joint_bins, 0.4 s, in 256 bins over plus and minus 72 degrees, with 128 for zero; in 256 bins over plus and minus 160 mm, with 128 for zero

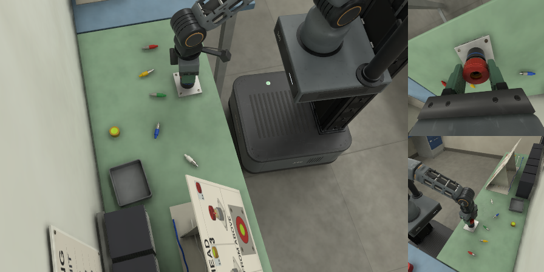R joints -16 28 92 0 60 20, 529 134 74, -1 0 -100, 7 100 0, 46. Torso joints 430. Camera 628 717 1009, -11 -37 -92, -99 16 5

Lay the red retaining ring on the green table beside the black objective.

128 128 128 128 128 43 95 128
